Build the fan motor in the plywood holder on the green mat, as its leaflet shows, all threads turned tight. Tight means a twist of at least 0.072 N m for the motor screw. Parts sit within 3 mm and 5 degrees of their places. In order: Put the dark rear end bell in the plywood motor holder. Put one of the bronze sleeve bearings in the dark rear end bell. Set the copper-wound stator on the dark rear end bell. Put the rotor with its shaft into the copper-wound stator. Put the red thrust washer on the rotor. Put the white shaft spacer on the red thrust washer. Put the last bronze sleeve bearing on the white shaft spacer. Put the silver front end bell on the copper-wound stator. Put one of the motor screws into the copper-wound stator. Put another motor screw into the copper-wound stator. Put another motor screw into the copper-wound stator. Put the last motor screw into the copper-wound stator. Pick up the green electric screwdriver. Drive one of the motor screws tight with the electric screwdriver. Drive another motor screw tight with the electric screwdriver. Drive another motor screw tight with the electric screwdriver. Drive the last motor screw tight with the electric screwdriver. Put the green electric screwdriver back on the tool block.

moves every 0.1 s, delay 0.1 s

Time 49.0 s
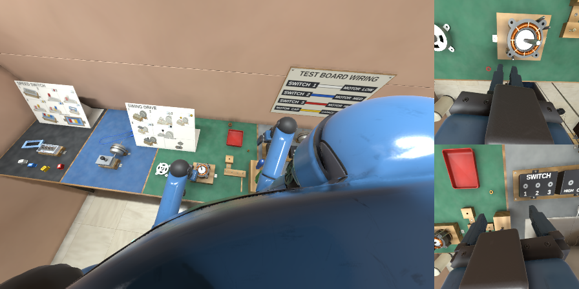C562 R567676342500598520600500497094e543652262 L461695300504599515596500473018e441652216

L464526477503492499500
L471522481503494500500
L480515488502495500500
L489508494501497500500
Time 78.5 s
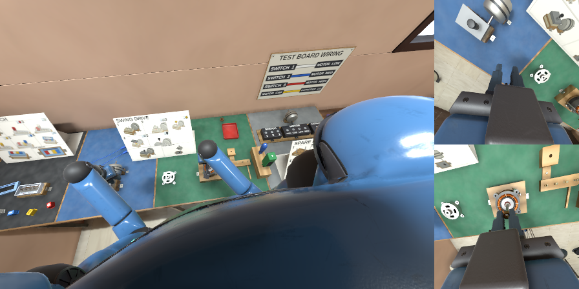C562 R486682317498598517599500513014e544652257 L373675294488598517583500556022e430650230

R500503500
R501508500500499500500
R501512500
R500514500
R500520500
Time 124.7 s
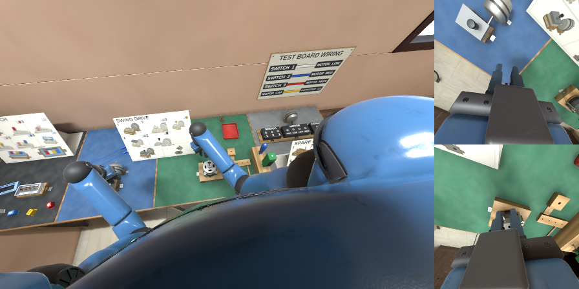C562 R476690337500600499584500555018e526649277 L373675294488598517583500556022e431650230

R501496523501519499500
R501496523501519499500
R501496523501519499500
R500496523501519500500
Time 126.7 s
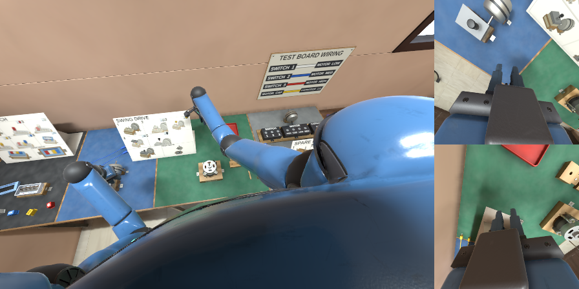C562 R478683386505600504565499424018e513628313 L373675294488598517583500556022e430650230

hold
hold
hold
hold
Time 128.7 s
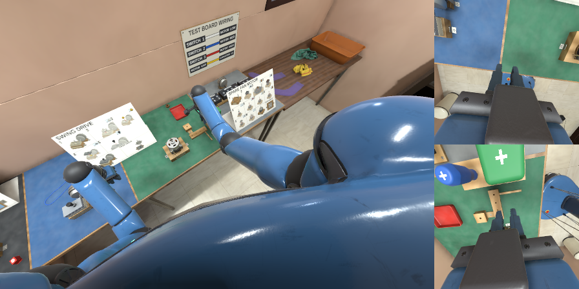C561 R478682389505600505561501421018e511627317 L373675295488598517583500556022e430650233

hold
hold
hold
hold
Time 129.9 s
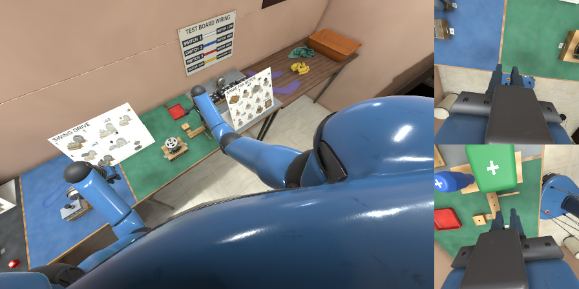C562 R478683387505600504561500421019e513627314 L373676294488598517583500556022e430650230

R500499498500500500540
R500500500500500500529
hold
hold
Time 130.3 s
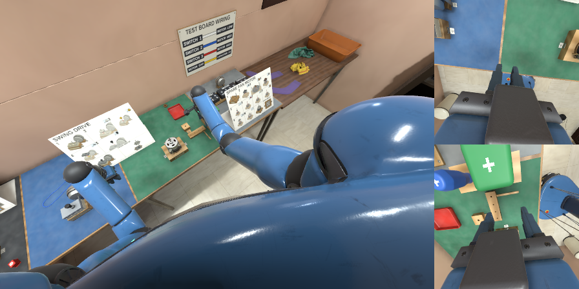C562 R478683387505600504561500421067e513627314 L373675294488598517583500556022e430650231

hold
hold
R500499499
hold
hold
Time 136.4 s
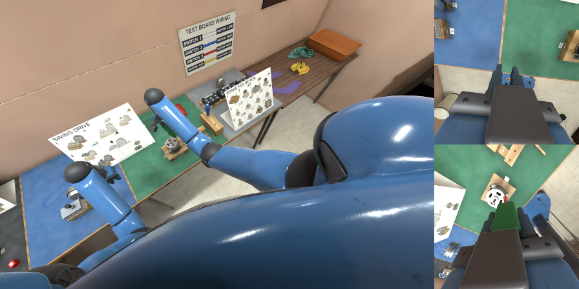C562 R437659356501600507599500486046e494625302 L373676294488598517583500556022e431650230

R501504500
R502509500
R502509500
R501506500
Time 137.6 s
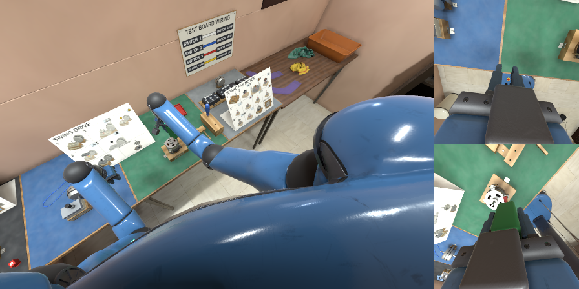C561 R438664357501600508599500486046e495627301 L373675294488598517583500556022e430650231

R500505500
hold
hold
hold
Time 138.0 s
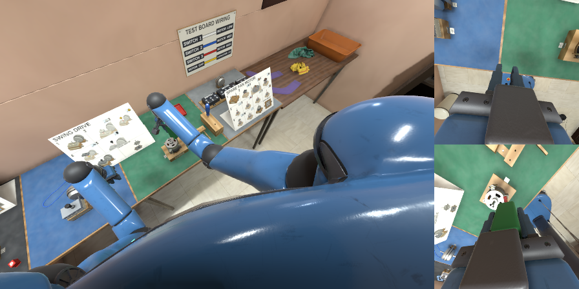C561 R437664357501600508599500486046e495627301 L373675294488598517583500556022e430650231

R501505500
hold
hold
hold
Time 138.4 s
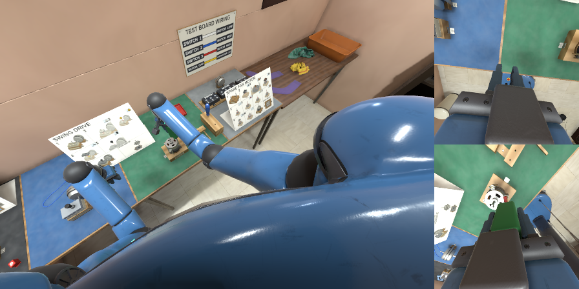C561 R438665357501600508599500486046e495627301 L373675294488598517583500556022e430650231

hold
R500505500
hold
R501506500
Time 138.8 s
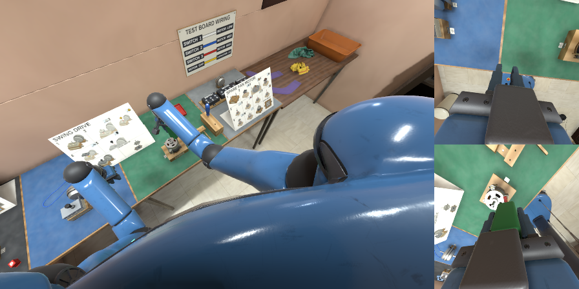C561 R437665357501600508599500486046e495627301 L373675294488598517583500556022e430650231

hold
hold
hold
hold
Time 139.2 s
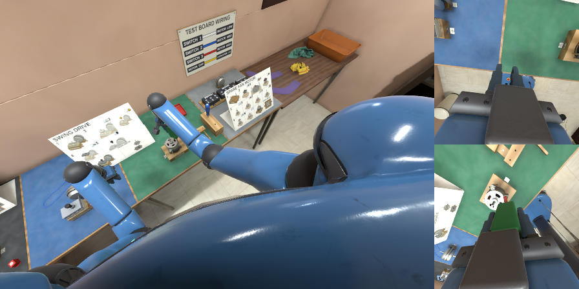C561 R438665357501600508599500486046e495627301 L373675294488598517583500556022e430650231

R500506500
hold
hold
R501506500
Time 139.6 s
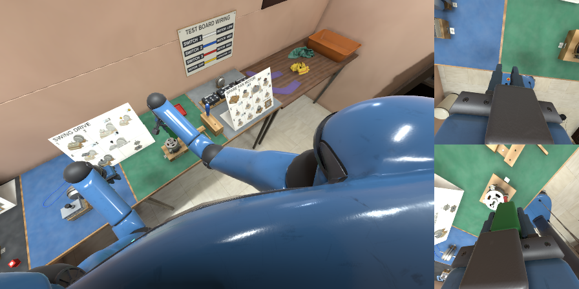C561 R437665357501600508599500486046e495627301 L373675294488598517583500556022e430650231

hold
hold
R501506500
hold
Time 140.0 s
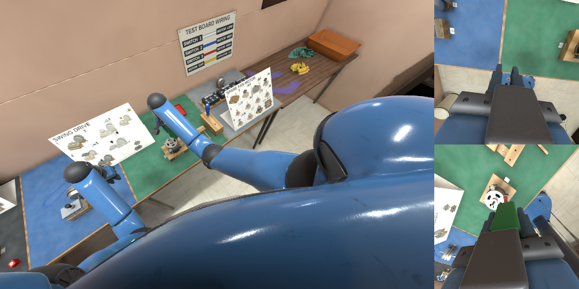C561 R437665357501600508599500486046e495627301 L373675294488598517583500556022e430650231

R500507500
hold
hold
R501506500
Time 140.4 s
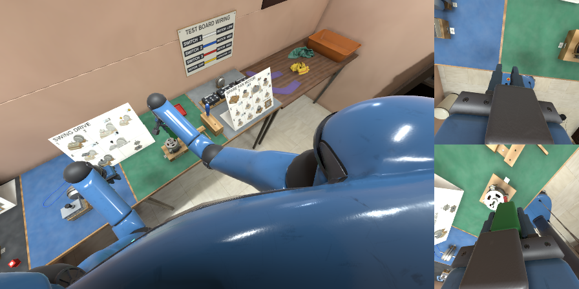C561 R437665357501600508599500486046e495627301 L373675294488598517583500556022e430650231

hold
hold
hold
hold
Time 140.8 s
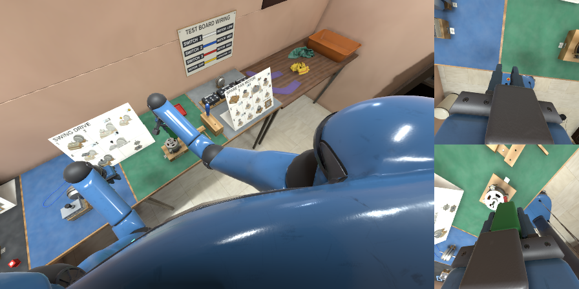C561 R437665357501600508599500487046e495627301 L373675294488598517583500556022e430650231

hold
hold
hold
hold
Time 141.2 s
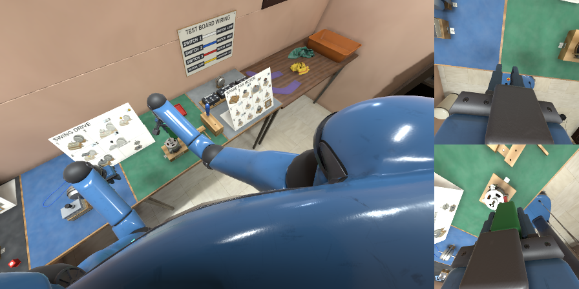C561 R437665357501600508599500488046e495627301 L373675294488598517583500556022e430650231

hold
R501506500
hold
hold
R501504500500499500500
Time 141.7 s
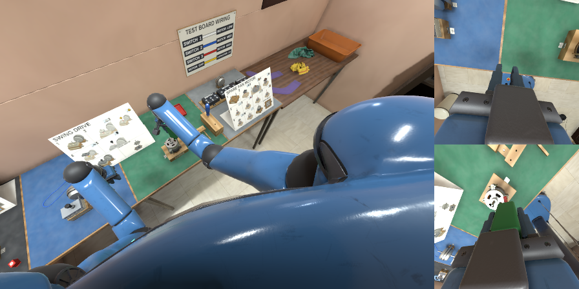C561 R437665357501600508599500488046e495627301 L373675294488598517583500556022e430650231

R501503500500496500500
R501499500
R501495500
R501487500
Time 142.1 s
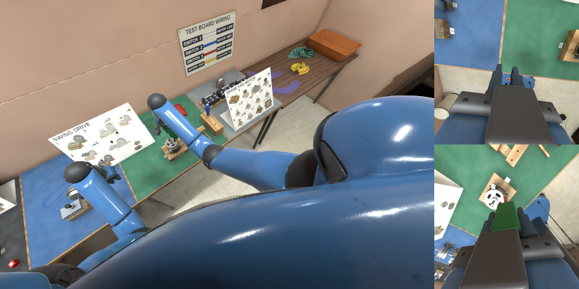C562 R438665356500600508600500492046e495627300 L373675294488598517583500556022e431650231

R500480500500499499500
R498480498
R495484495500500500500
R488490490
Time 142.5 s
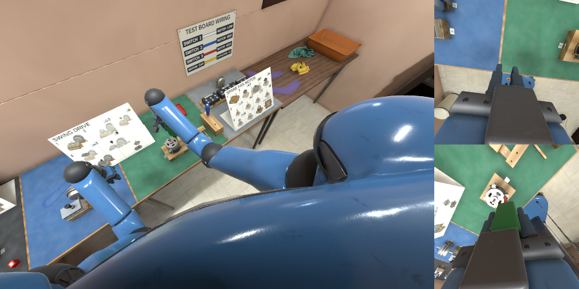C562 R437659356501600508600500493046e494626301 L373675294488598517583500556022e430650230

R480495484
R476498481
R475499481
R482503486
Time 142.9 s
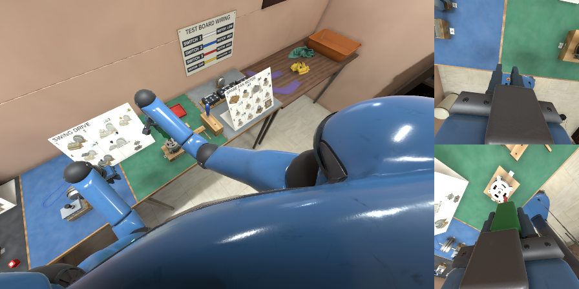C562 R430656350501600508600499492046e489623299 L373675294488598517583500556022e430650230

R491507492
R497509497
R500509499
R501506500
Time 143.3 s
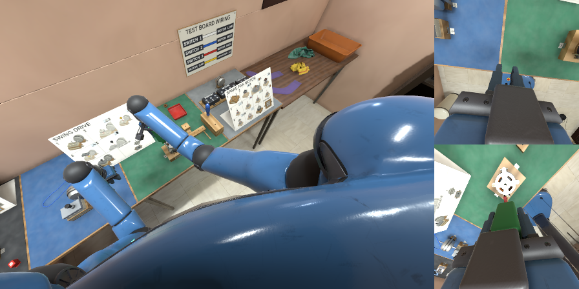C562 R424659346501600508600499492046e487622298 L374676294488598517583500556022e431650231

hold
hold
hold
R500500499
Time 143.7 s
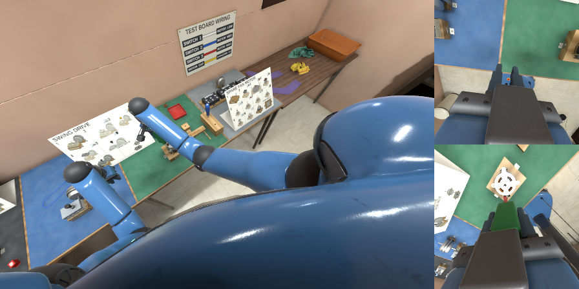C562 R424661346501600508600500492046e487623297 L373675294488598517583500556022e431650230

R500502499
R500504500
R500504500
R501505500
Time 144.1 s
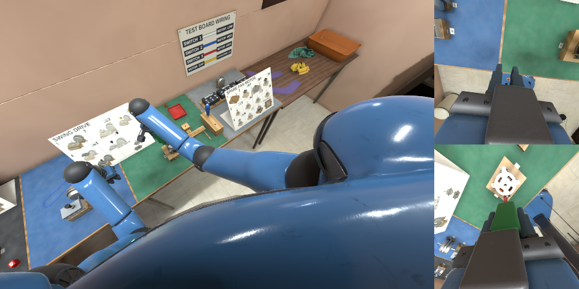C562 R424663346501600508600500492046e487623297 L373675294488598517583500556022e431650230

R501505499
R501504499
R500505499
R500506500
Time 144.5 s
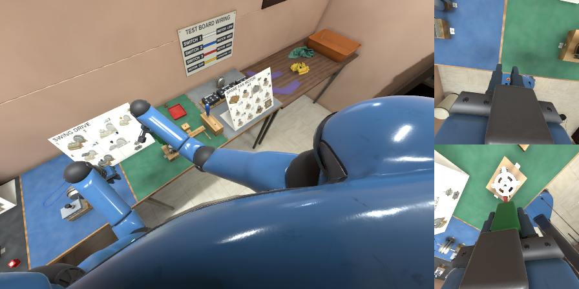C562 R424664347501600508600500492046e488623297 L373675294488598517583500556022e430650231

hold
hold
hold
hold
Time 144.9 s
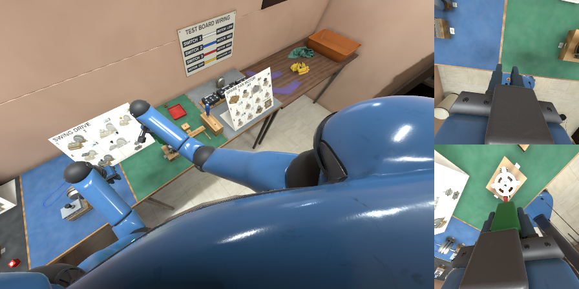C561 R424664347501600508600500492046e487623298 L373675294488598517583500556022e430650231

hold
hold
hold
R501506500
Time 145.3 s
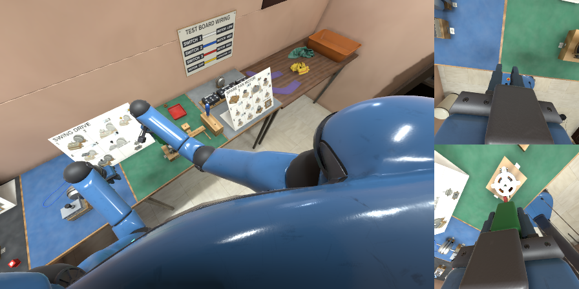C561 R424664347501600508600500492046e487623298 L373675294488598517583500556022e430650231

hold
hold
hold
hold
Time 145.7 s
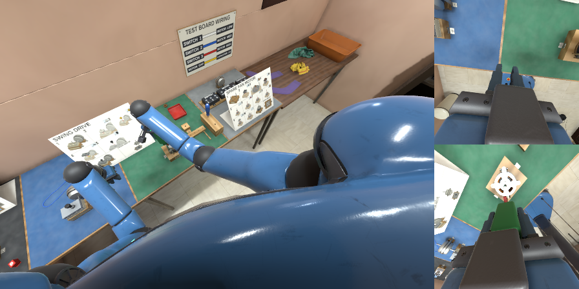C561 R424664347501600508600500492046e487623298 L373675294488598517583500556022e430650231

R500506500
hold
hold
hold
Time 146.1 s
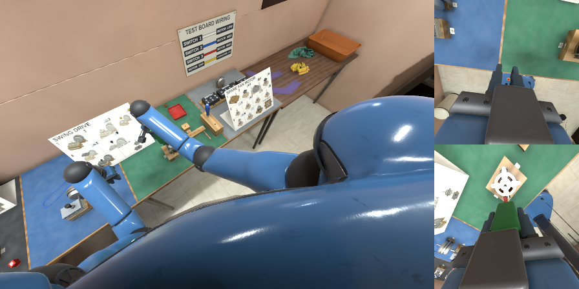C561 R424664347501600508600500492046e487623298 L373675294488598517583500556022e430650231

R501506500
hold
hold
hold
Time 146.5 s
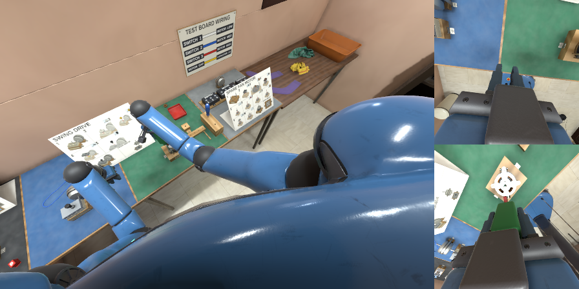C561 R424665347501600508600500492046e487623297 L373675294488598517583500556022e430650231

R500506500
hold
hold
R501506500
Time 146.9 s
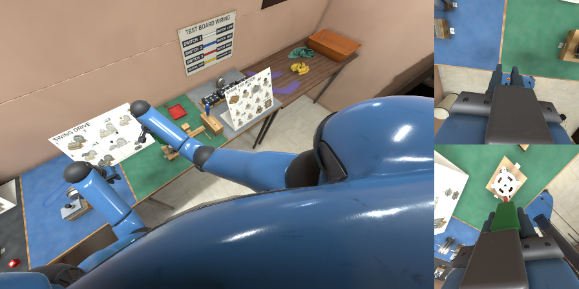C561 R424665347501600508600500492046e487623298 L373675294488598517583500556022e430650231

hold
hold
R500506500
hold
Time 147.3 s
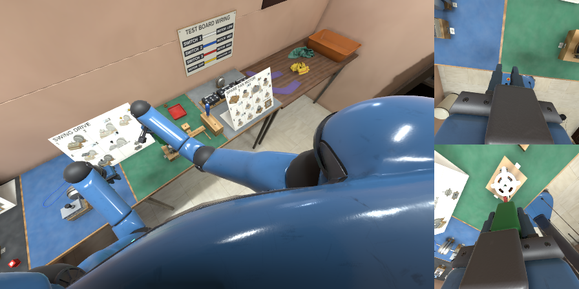C561 R424665347501600508600500492046e487623297 L373675294488598517583500556022e430650231

hold
R501506500
hold
hold
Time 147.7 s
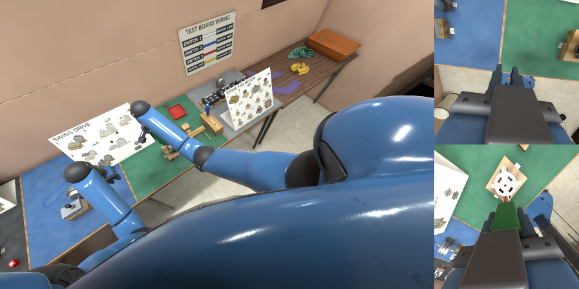C561 R424665347501600508600500492046e487624297 L373675294488598517583500556022e430650231

hold
R500506500
hold
hold
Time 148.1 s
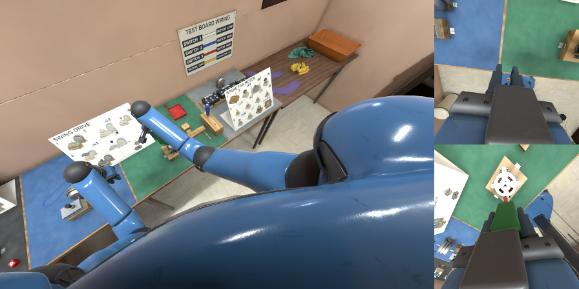C561 R424665347501600508600500493046e487623297 L373675294488598517583500556022e430650231

hold
hold
hold
hold
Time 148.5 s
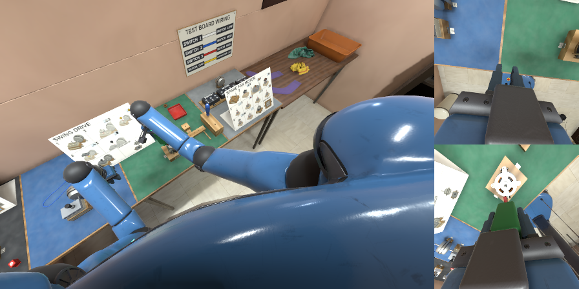C561 R424665347501600508600499494046e487623297 L373675294488598517583500556022e430650231

hold
R501504500500499501500
R501502500500496501500
R500499500
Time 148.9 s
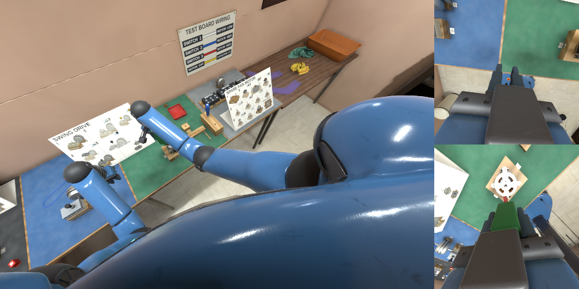C561 R424665347501600508600500496046e488624297 L373675294488598517583500556022e430650231

R500495500
R500487500
R500480499
R499479501
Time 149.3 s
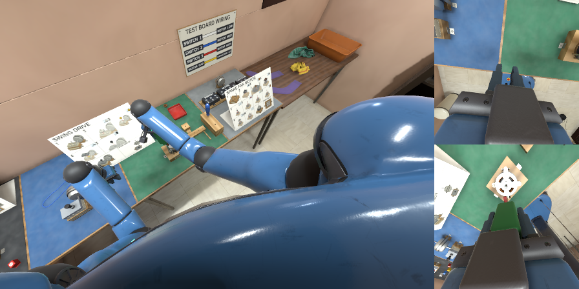C562 R424664346500600508600500498046e488624297 L373675294488598517583500556022e431650230

R497483504
R491491512
R485496519
R481498524
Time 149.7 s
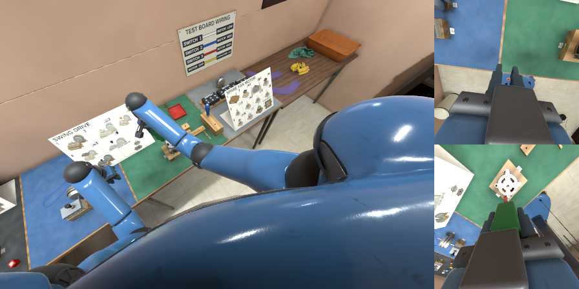C562 R422657349500600508600500498046e485619300 L373675294488598517583500556022e430650231

R480499525500500500500
R486502518
R493505509
R498509502
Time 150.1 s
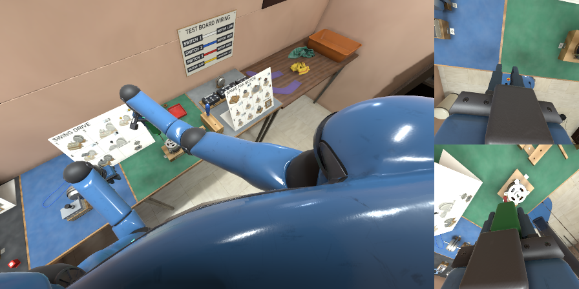C562 R415657359501600507600499498046e479606306 L374676294488598517583500556022e431650230

R500509500
hold
hold
R500499500
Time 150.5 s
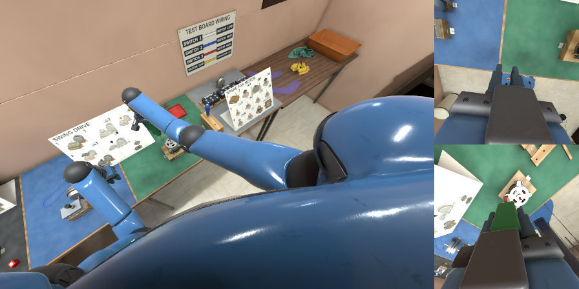C562 R414661360500600508600500498046e478604307 L373675294488598517583500556022e430650230

hold
hold
hold
R501500499
R501503499
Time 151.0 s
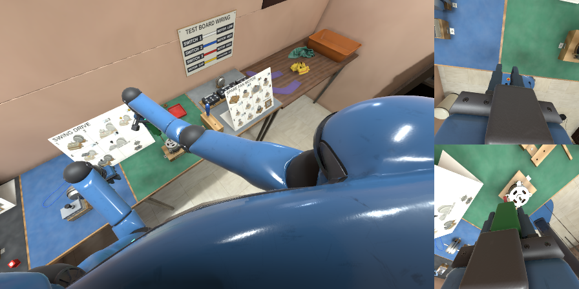C562 R414661360500600508600500498046e478605307 L373676294488598517583500556022e431650230

R501504499
R501504500
R500505500
R500505500
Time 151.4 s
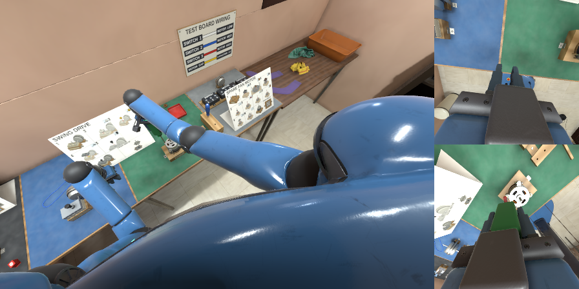C562 R414663360500600508600500498046e478605307 L373676294488598517583500556022e431650230

R500504499
R500505499
hold
R500506500
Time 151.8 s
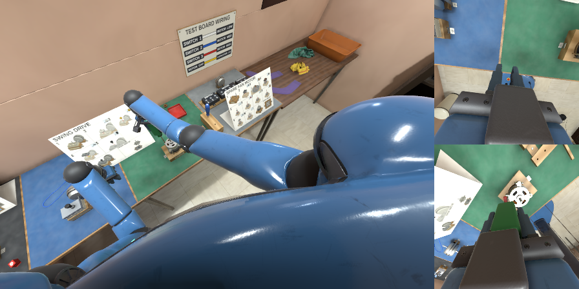C561 R414664360500600508600500498046e477604308 L373675294488598517583500556022e430650231

hold
hold
hold
hold
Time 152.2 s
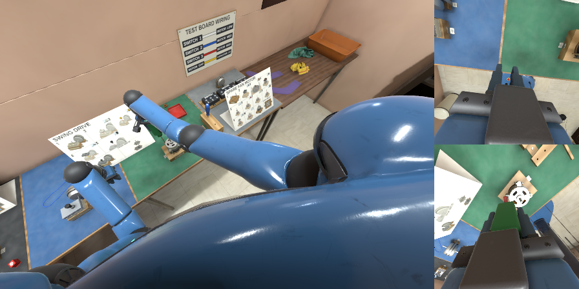C561 R414664360501600508600499498046e477604308 L373675294488598517583500556022e430650231

hold
hold
hold
R501506500
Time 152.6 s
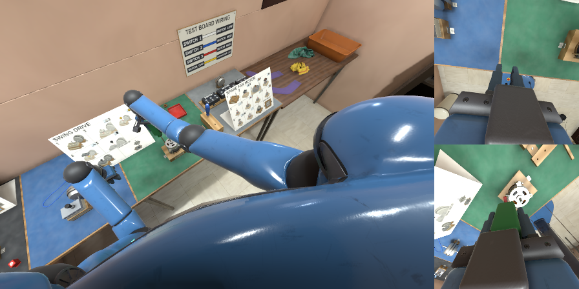C561 R414664360501600508600500498046e477604308 L373675294488598517583500556022e430650231

hold
hold
hold
R500506500
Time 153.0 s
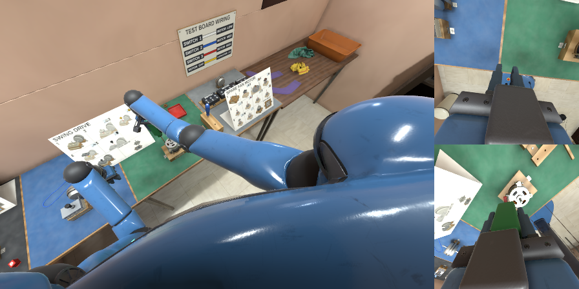C561 R414664360500600508600500498046e478604308 L373675294488598517583500556022e430650231

hold
hold
hold
hold
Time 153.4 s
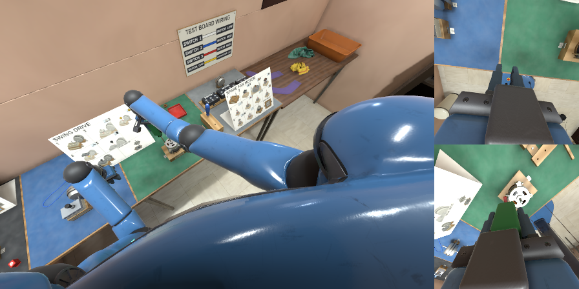C561 R414664360501600508600500498046e477604308 L373675294488598517583500556022e430650231

hold
R500506500
hold
hold
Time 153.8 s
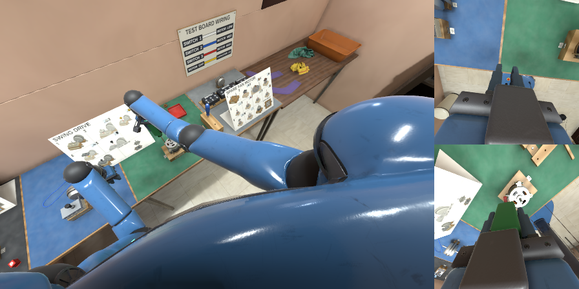C561 R414665360501600508600500498046e477604308 L373675294488598517583500556022e430650231

R501506500
hold
hold
R500507500
